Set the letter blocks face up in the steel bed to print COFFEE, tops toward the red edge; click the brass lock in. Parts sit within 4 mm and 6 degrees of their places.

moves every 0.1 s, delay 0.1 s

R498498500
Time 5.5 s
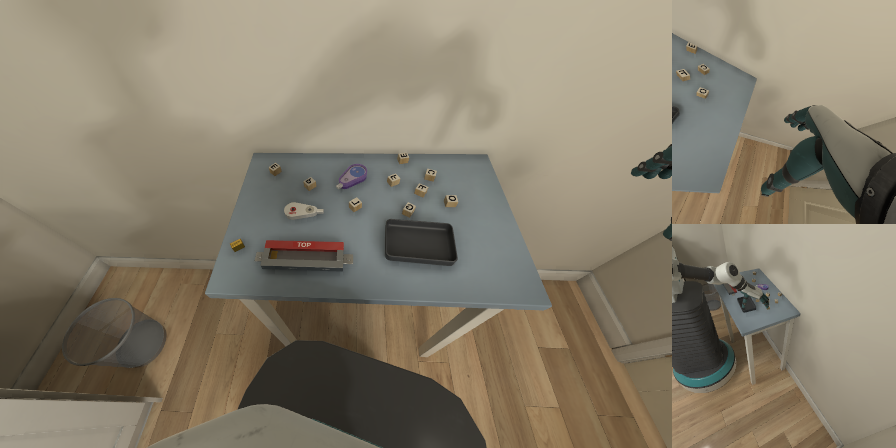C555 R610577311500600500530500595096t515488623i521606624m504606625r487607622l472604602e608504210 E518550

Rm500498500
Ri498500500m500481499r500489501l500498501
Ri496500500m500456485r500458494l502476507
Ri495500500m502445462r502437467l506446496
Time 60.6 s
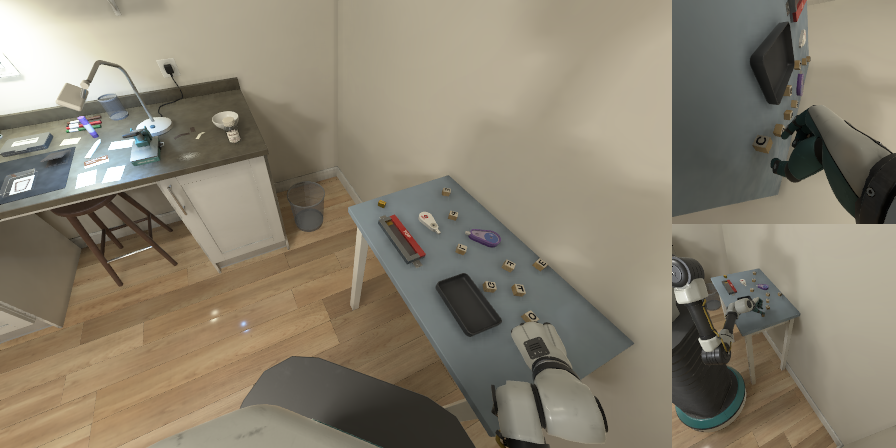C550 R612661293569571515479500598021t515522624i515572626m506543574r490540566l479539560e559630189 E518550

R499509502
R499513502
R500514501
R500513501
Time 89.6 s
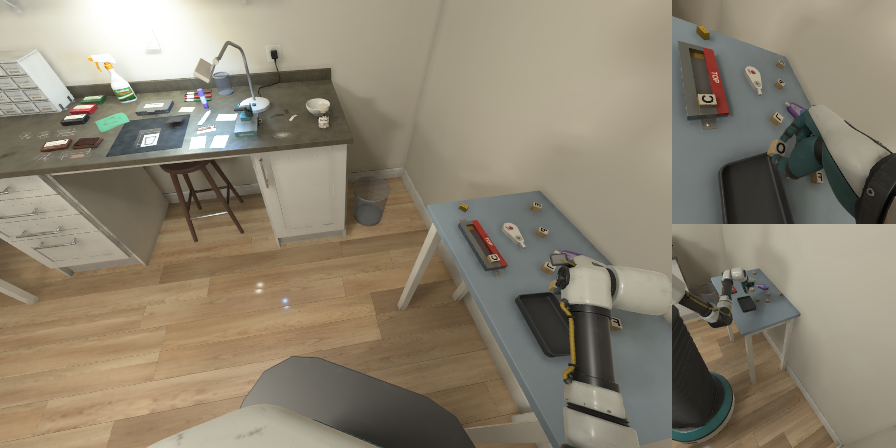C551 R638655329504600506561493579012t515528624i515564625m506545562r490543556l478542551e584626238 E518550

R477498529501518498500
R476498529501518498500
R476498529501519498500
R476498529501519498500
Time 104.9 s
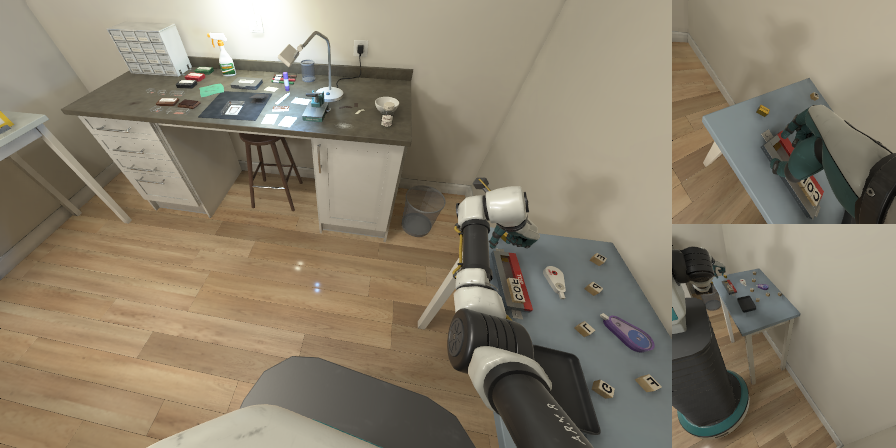C551 R615654359501600499596499528022t515521624i515573625m506543574r490540566l479539560e555613280 E518550

hold
hold
hold
hold
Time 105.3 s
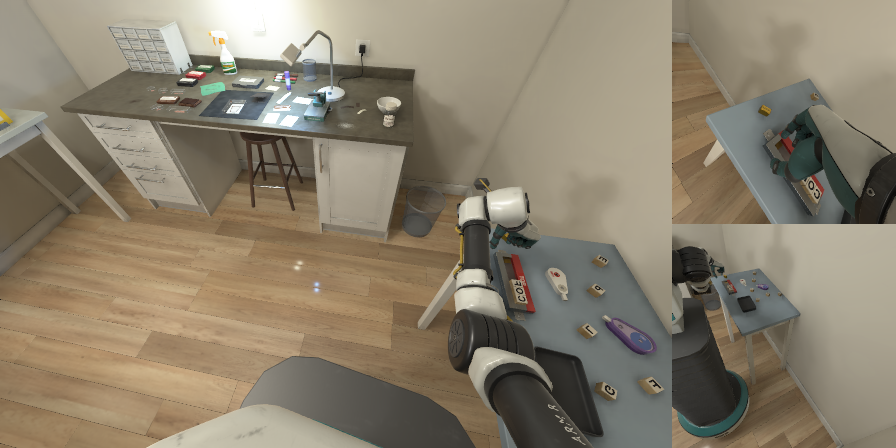C551 R616654359501600499596499528022t515521624i515573625m506543574r490540566l479539560e559613279 E518550

hold
hold
hold
R498498499 E496500
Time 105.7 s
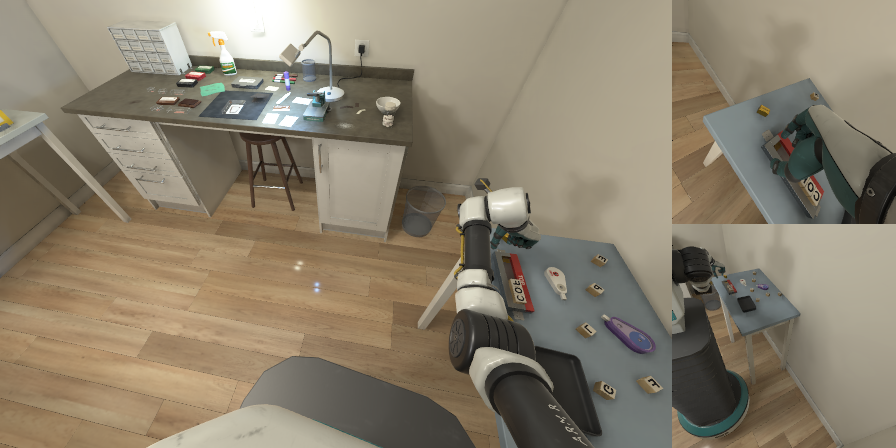C551 R616654359501600499596499528022t515521624i515573625m506543574r490540566l479539560e558613279 E518550

E477500
E446500
E412500
E387500
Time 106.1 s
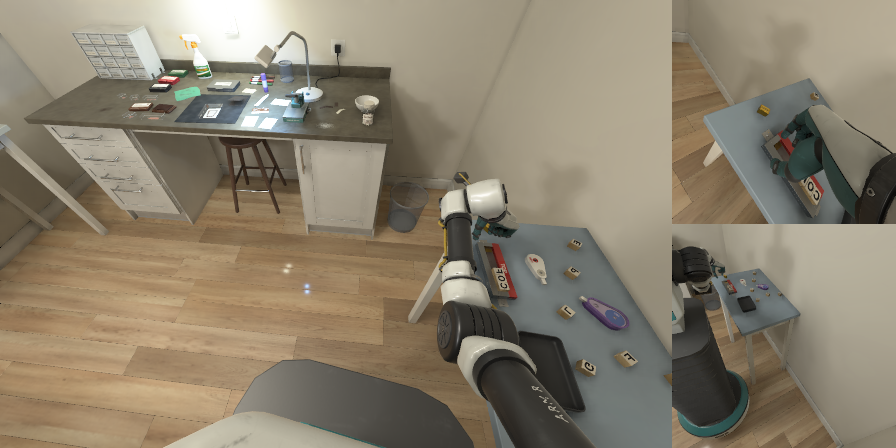C551 R600654372501600499592499539022t515521624i515573625m506543574r490540566l479539560e552613285 E511550

E379500
E390500
E418500
hold
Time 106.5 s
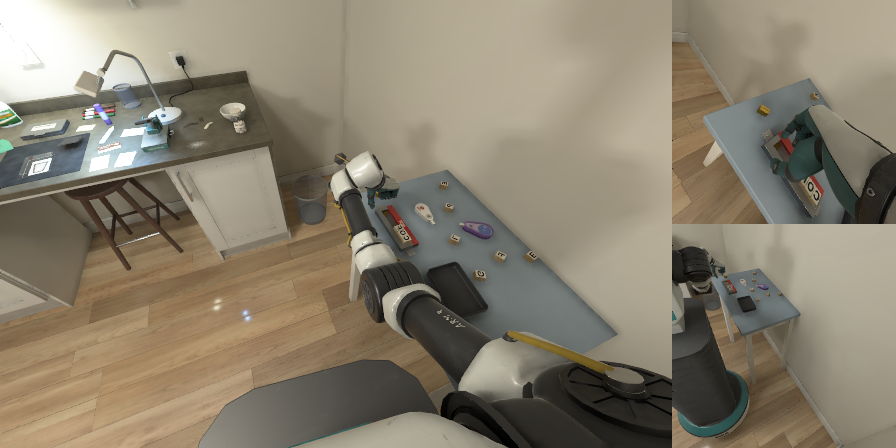C551 R524654402501600500564499577022t515521624i515573625m506543574r490540566l479539560e521613303 E484550

hold
hold
hold
hold
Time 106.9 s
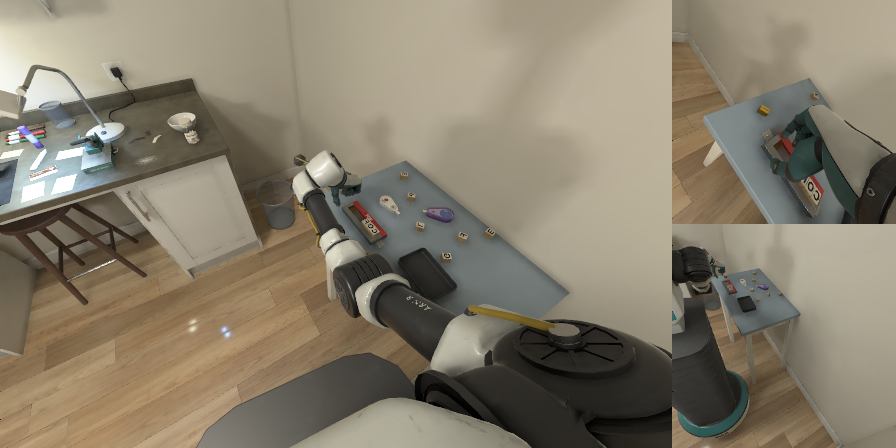C551 R504654403501600500554499584022t515521624i515573625m506543574r490540566l479539560e512613305 E477550

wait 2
R509498501500497500500
R520498502500493500500
R532498503500488500500
R539498503500485500500
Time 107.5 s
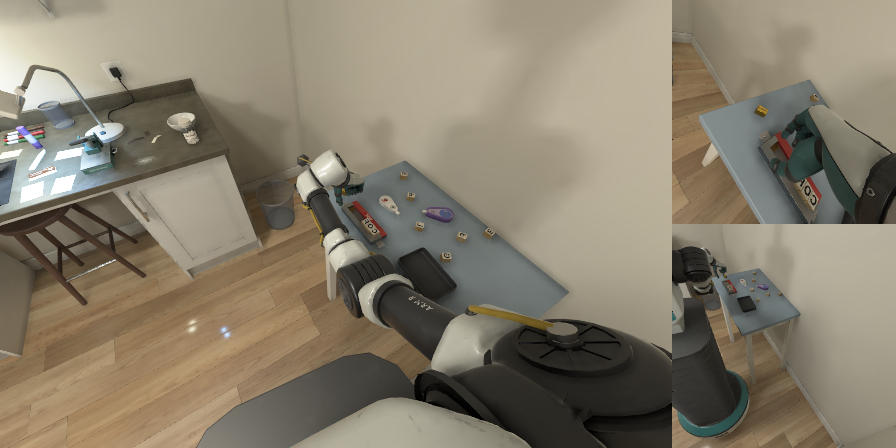C551 R508654404501600500550499586022t515521624i515573625m506543574r490540566l479539560e515615305 E477550

R545498503500483500500
R547498502500482500500
R547498500500481500500
R546498498501481500500
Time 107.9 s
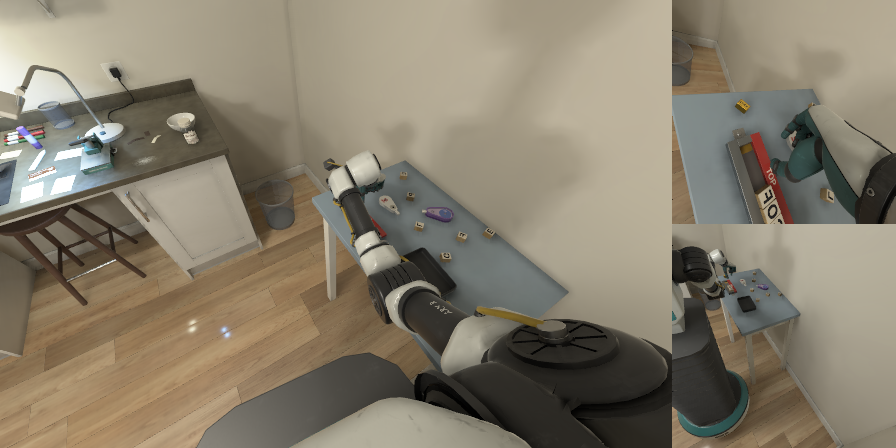C551 R524655406501600500530500596022t515521624i515573625m506543574r490540566l479539560e531620304 E477550

R545498496500481501500
R544498495500481501500
R543497494500481500500
R542498492500481500500
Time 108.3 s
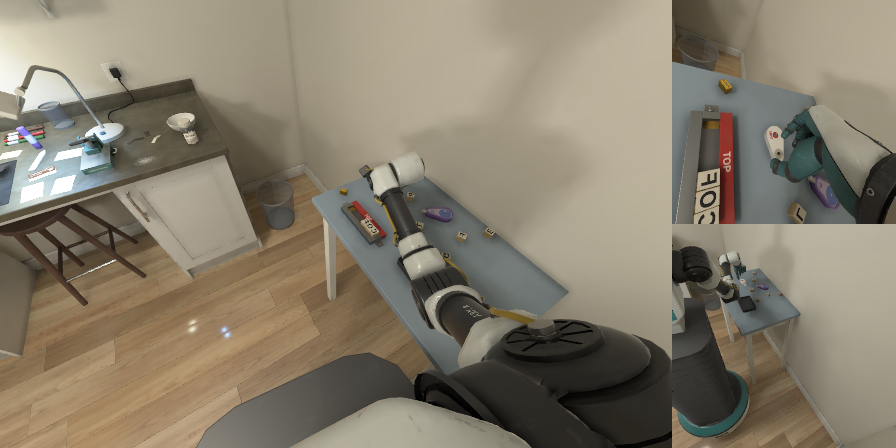C551 R543654405501600500503500600022t515521624i515573625m506543574r490540566l479539560e552620302 E477550

R541498490500481500500
R539498488500481501500
R537498486500481501500
R537497485500481501500
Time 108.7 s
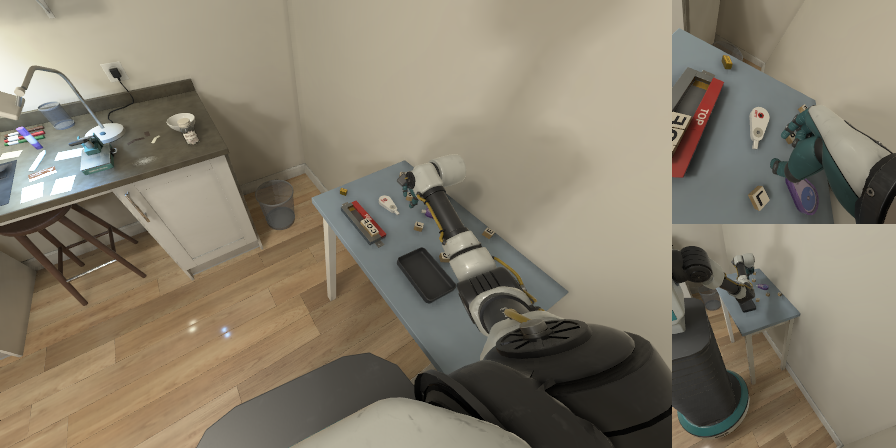C551 R560655402501600501476500597022t515521624i515573625m506543574r490540566l479539560e572615299 E477550

R536498483500481500500
R534498481500481500500
R534498479500480500500
R533498478499481501500
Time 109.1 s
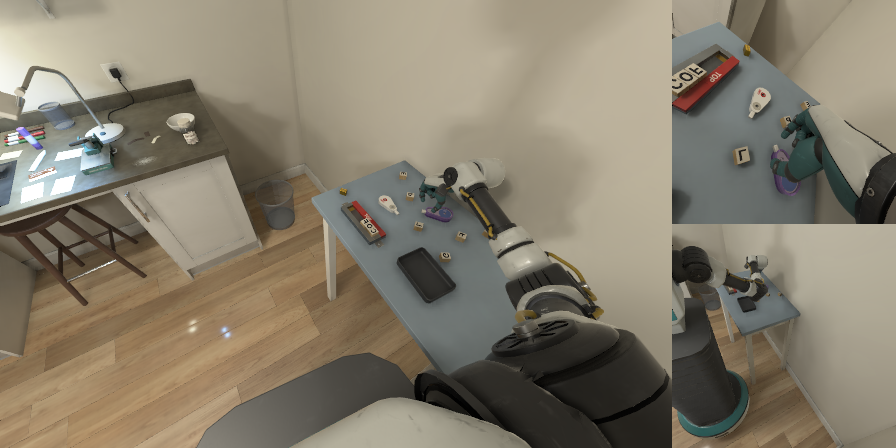C551 R575655396501600501451500587022t515521624i515573625m506543574r490540566l479539560e589606295 E477550

R531498476499481501500
R530499474499481501500
R529499473500481500500
R527501472500481500500
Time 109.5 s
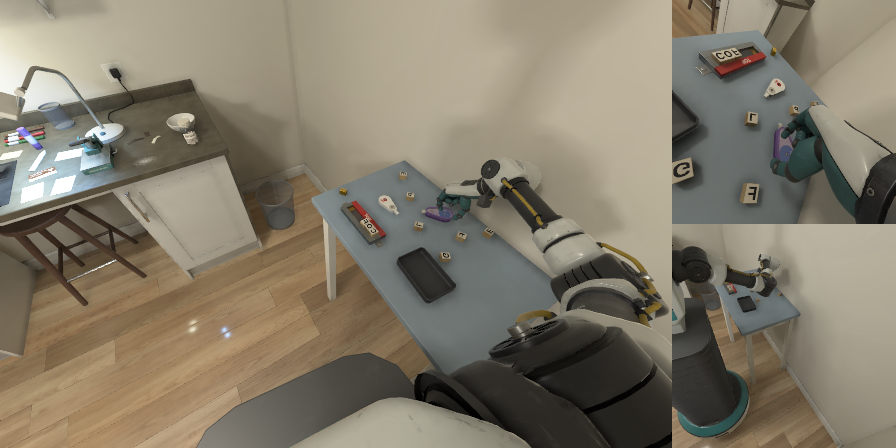C551 R588655387500600500429500571022t515521624i515573625m506543574r490540566l479539560e600594293 E477550

R522506474500483500500
R517512478500487501500
R509515486500492500500
R503514493
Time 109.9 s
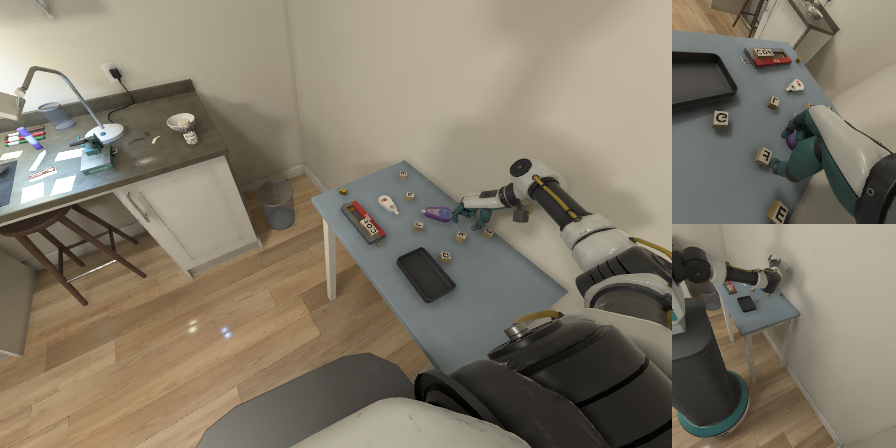C551 R598658378500600501415499553022t515521624i515573625m506543574r490540566l479539560e603589291 E477550

R498508498499499500500
R498502499
hold
hold
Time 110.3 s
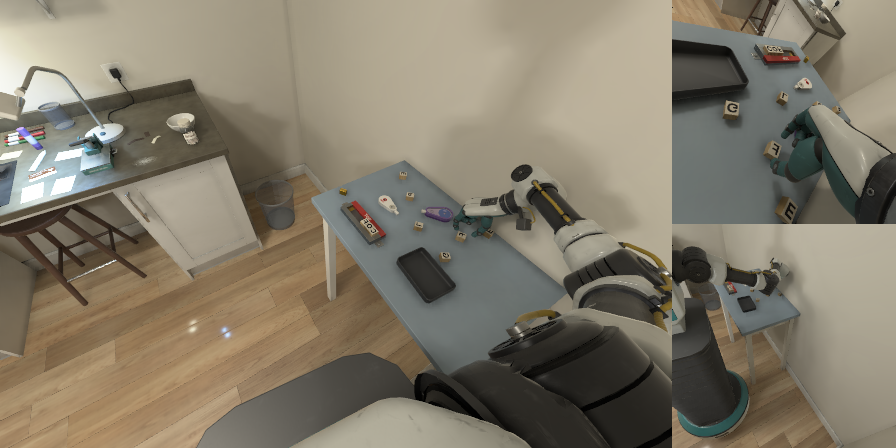C551 R599662376499600500413499550022t515521624i515573625m506543574r490540566l479539560e601592292 E477550

hold
R498503500
R497508502
R497511501
R498509500
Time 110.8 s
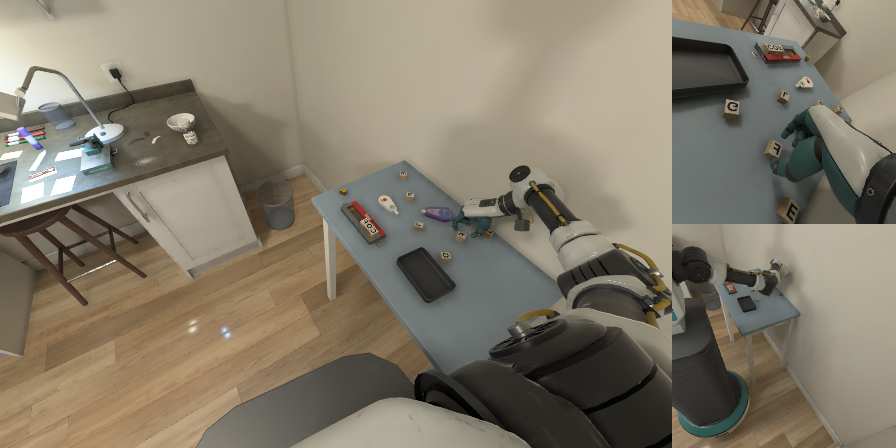C551 R599664377499600500413499550022t515521624i515573625m506543574r490540566l479539560e599594294 E477550

R499506499
R498503498
hold
R499498498
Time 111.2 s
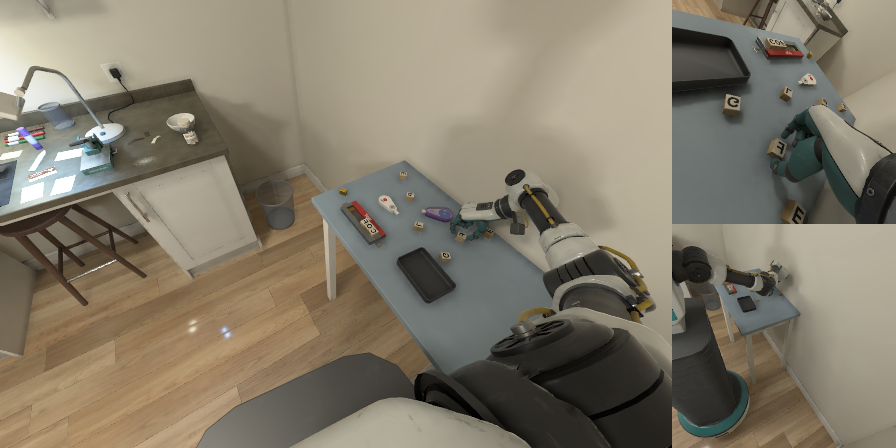C551 R598668377499600500413499550022t515521624i515573625m506543574r490540566l479539560e597596295 E477550

hold
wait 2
Rt500504500i500491500
hold
Rt500504500i500496500
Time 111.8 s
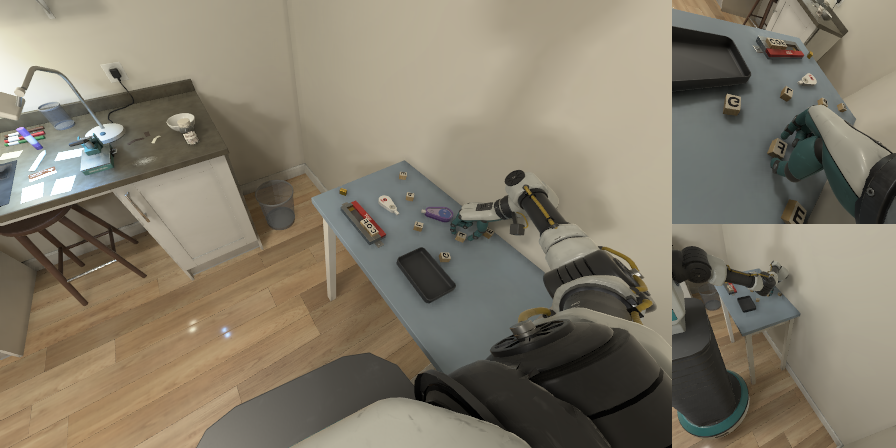C551 R598668377499600500413499550018t515523624i515569625m506543574r490540566l479539560e597596295 E477550

Rt500504500i500497500
hold
Rt500504500
Rt500502499i500497499
Rt501507499i501492498m500500498r500500498l500500498
Rt501512497i502487496m500500497r500500497l501500497
